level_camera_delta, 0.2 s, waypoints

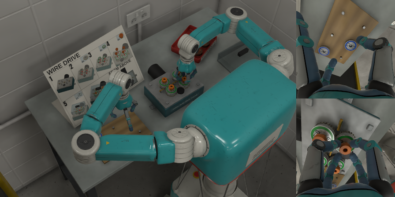R 151 1328 1101, 0 100 0, 21 0 -98, 29, tips 0 -21 122, 21 0 123, 0 20 123, -21 0 123. L -119 1304 894, -1 100 1, 93 0 37, 60, tips 0 36 123, 90 0 114, 0 -37 123, -96 0 109. Base. Camera 1453, -1 80 60, 100 1 0

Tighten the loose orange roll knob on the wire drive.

R512479508500500500524t500489501i512500500m500513500r487500500 L500500500t500500499i504500496m500500500r500500500
